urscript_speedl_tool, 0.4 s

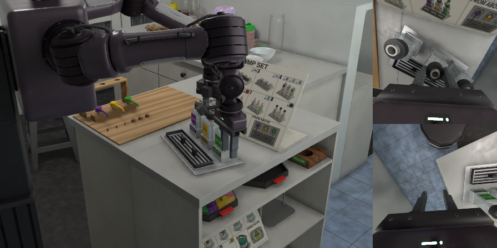R 116 624 1126, 0 100 0, -40 0 92, 40. L 84 647 1440, 0 100 0, 79 0 -62, 42. Base. Camera 783, -1 43 90, 100 1 0

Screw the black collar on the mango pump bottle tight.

speedl(in_tool([0.000, 0.000, 0.000, 0.00, 0.00, 0.00]), a=5) # right
rq_move(161) # right
speedl(in_tool([-0.001, 0.001, 0.000, 0.00, 0.00, 2.10]), a=5) # left
rq_move(181) # left
set_base([0.000, 0.000, 0.000])
